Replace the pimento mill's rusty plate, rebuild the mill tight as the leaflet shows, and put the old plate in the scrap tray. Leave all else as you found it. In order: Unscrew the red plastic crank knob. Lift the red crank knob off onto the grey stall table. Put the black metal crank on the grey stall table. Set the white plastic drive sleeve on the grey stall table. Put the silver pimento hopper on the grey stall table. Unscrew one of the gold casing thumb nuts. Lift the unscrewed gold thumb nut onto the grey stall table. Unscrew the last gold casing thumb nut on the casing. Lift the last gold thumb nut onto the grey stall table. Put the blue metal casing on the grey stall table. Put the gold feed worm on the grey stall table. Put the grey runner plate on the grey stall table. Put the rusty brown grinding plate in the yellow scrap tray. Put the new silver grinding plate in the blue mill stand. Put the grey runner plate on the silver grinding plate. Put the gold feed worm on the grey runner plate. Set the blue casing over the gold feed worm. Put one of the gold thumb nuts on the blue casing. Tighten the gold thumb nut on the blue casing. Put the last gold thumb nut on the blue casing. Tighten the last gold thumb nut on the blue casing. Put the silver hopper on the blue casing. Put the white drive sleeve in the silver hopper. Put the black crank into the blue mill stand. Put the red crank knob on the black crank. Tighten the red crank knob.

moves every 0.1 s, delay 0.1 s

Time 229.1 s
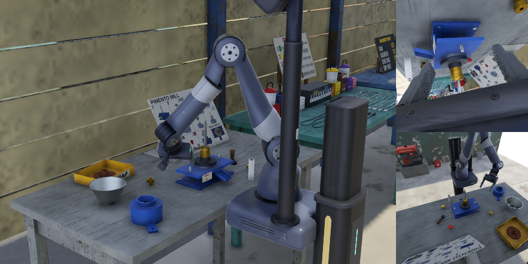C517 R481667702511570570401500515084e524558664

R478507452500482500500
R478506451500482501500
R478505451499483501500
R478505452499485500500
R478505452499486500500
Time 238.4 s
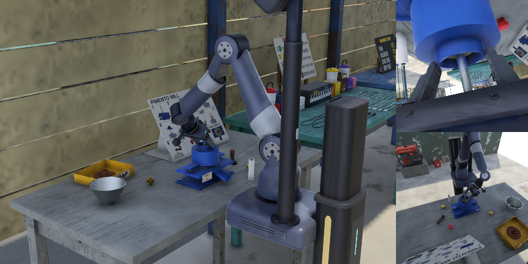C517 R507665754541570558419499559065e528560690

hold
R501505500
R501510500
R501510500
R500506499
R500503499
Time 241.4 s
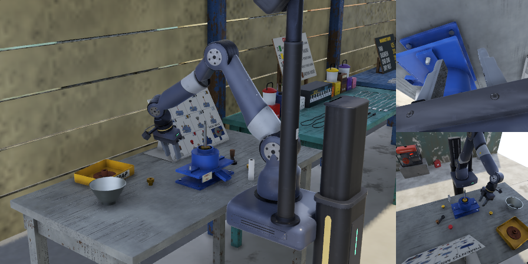C517 R472674740518596522423500564046e518567693

R457519491487502513500
R467514493492501508500
R479509496496501504500
R489505498
R497502500499500501500
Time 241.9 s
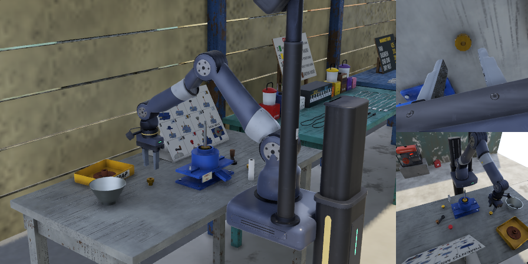C517 R451683735501600501425500566046e510577699

hold
hold
hold
hold
R501513500
R501525500
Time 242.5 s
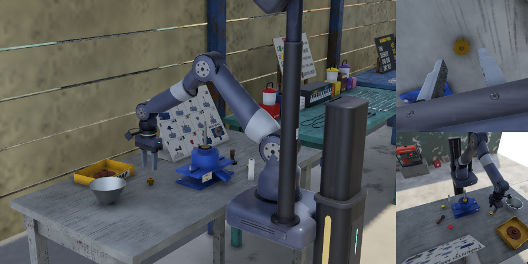C517 R450683735500600500425500566046e510577699

R501530499
R501526499
R501520500
R501513500
R500507500
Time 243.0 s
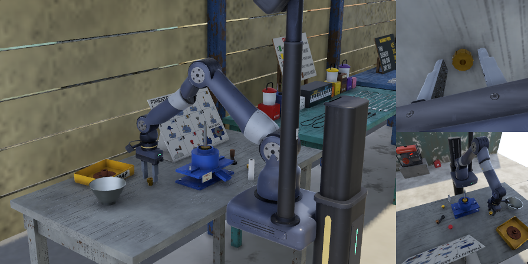C517 R451696735500600500425500566046e505583702

hold
hold
R501500500500500501460
R501500500500500501460
R501500500500500500460
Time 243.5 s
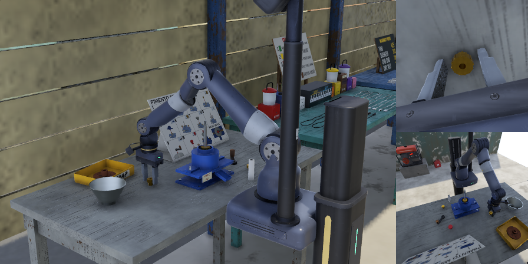C517 R451698735500600500425500566041e505584702

hold
hold
hold
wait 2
R500495500
R502487500
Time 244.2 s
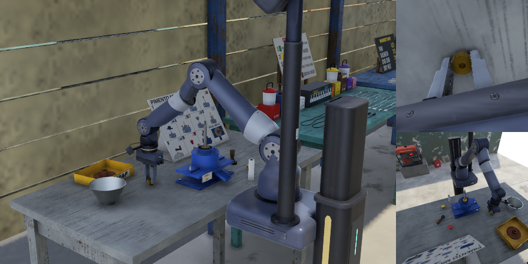C517 R451698735500600500425500566026e505584702

R509476500
R518468499500501500500
R527465499500502500500
R535464498500503500500
R537466498500503499500
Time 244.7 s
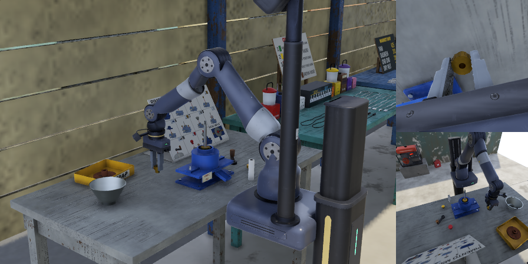C517 R460682735499600500426499568026e514574699

R538468498500503499500
R540474498500503500500
R543483498500503500500
R539501498
R533515498500501499500
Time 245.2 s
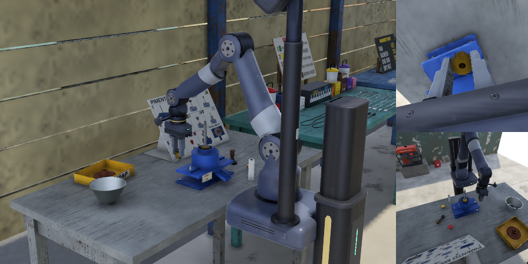C517 R481669734499600501430499572026e532559693

R523519499
R514515500500501500500
R507508500
R503503499
hold
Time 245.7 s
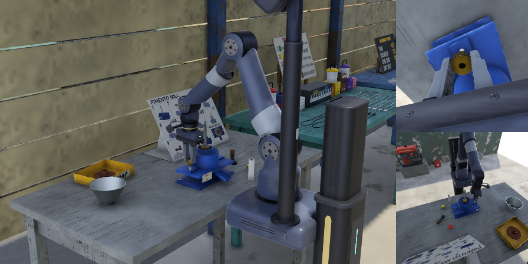C517 R491676734499600500431499573026e535558694

hold
R499502501
R499504501
R500506500
R500508500
R500508500
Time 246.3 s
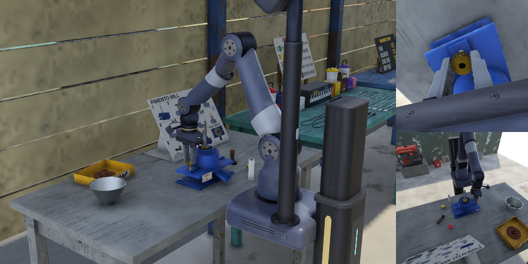C517 R490678734499600500431499573026e534559695

R500507500
hold
hold
R500503500500522500500
R500503500500544500500
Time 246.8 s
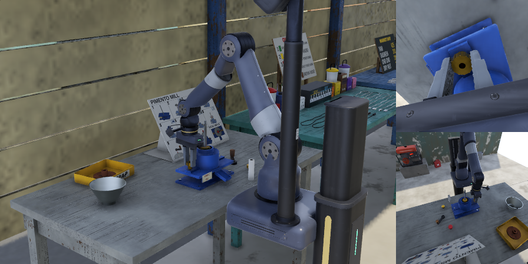C517 R490680734500600500431500573026e533560695

R500503500500552500500
R500503500500554500500
R500502500500554500500
R500502500500554500500
R500502500500553500500
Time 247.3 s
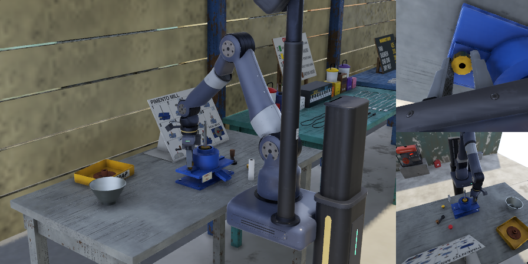C517 R490680734500600500517500599026e533560696

R500502499500553500500
R500502499501554500500
R500502499501554500500
R500502499501553500500
R500502499501554500500
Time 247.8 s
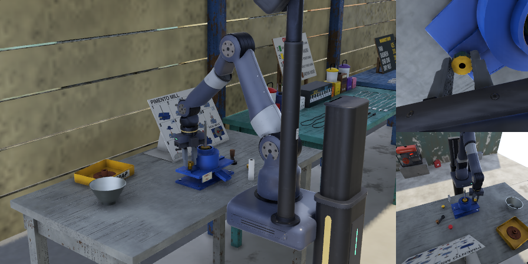C517 R490680734500600500592500540026e533560696

R500502499501555500500
R500502499501554500500
R499502499501554500500
R499502499500553500500
R499502499500553500500
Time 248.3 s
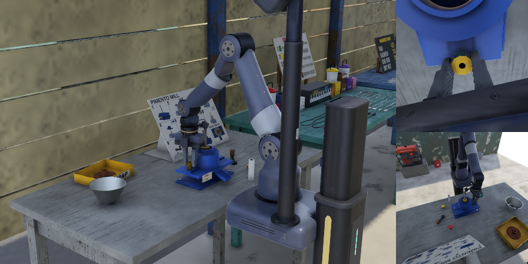C517 R491680734500600500583500444026e533560696

R499502499501553500500
R499502499501553500500
R499502499501553501500
R498502499501553501500
R498501500501551501500
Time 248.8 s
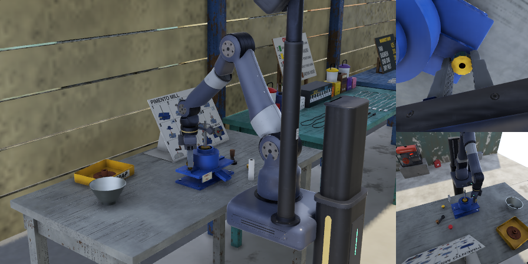C517 R491680734501600500498500400026e533560696

R498501500501532501500
R499501500501511500500
hold
hold
R499502500501500500511
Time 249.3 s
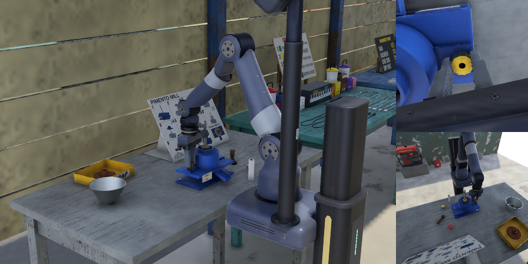C517 R491680734500600499452499412026e533560696

hold
hold
R500500500
R500500500500496501500
R500500500500476500500
